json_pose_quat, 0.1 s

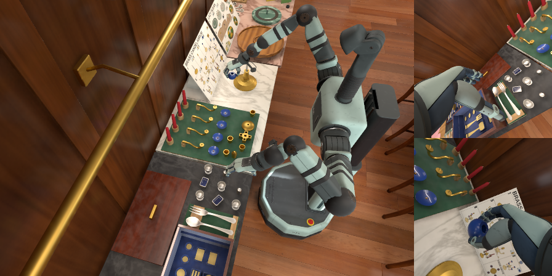R 546 -309 201, 4 -13 -99, 97 24 1, 39, tips 13 13 105, 20 65 106, 5 65 105, -8 36 47. L 422 368 356, 0 0 -100, -100 -1 0, 81, tips 13 10 103, 18 -89 104, 3 -89 105, -11 -90 102. Base. Camera 437 887 1344, 12 -55 -83, -98 -19 -2
{"right": {"position": [0.546, -0.309, 0.201], "rotation": [0.056, 0.616, 0.784, -0.040], "gripper": 0.039, "thumb": [0.013, 0.013, 0.105], "index": [0.020, 0.065, 0.106], "middle": [0.005, 0.065, 0.105], "ring": [-0.008, 0.036, 0.047]}, "left": {"position": [0.422, 0.368, 0.356], "rotation": [0.002, -0.709, 0.705, 0.000], "gripper": 0.081, "thumb": [0.013, 0.010, 0.103], "index": [0.018, -0.089, 0.104], "middle": [0.003, -0.089, 0.105], "ring": [-0.011, -0.090, 0.102]}, "base": [0.000, 0.000, 0.000]}

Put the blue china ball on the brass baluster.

{"right": {"position": [0.522, -0.360, 0.223], "rotation": [0.045, 0.785, 0.615, -0.058], "gripper": 0.024, "thumb": [0.014, 0.031, 0.102], "index": [0.019, 0.056, 0.104], "middle": [0.005, 0.056, 0.103], "ring": [-0.008, 0.035, 0.047]}, "left": {"position": [0.423, 0.369, 0.355]}}
